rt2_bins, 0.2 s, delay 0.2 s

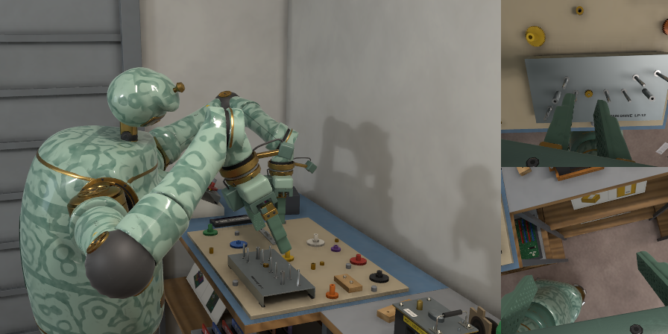R 399 -293 316, 39 14 -91, 34 -94 0, 110. L 443 200 178, -1 0 -100, 9 -100 0, 23. Base. Camera 361 -1271 680, 0 97 -24, 100 0 0

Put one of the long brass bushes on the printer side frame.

0 128 128 128 128 128 128 0 150 138 104 128 128 128 203 128 128 128
